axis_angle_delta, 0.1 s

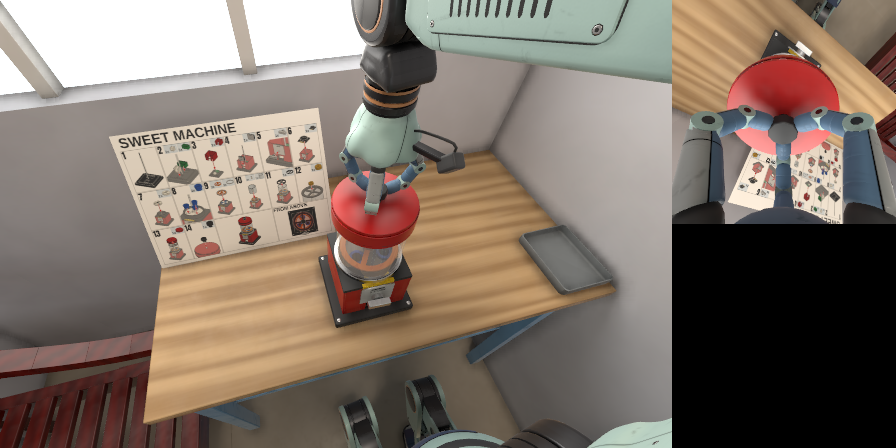R 347 44 291, 1 -1 -100, -2 100 -1, 24, tips 0 -21 131, 16 11 131, -17 9 131. Base. Camera 64 189 619, 59 -17 -79, -28 -96 0

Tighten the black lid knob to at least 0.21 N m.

position: -0.1 -0.1 0.1; rotation: 0.02 -0.01 -1.00 27.7; gripper: 0.9; thumb: 0.0 1.5 -1.0; index: -2.0 -1.3 -1.7; middle: 2.1 -1.2 -1.7
base: 0.0 0.0 0.0
